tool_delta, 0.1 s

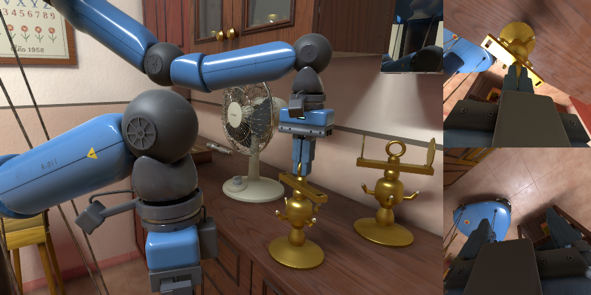R -42 274 274, 8 99 -6, 15 -7 -99, 94. L 167 188 566, 0 100 -1, 78 0 -63, 7. Base. Camera 389, 0 25 97, 100 0 0

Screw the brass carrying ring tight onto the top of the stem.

R501500500 L501500503499501503493 B500500500
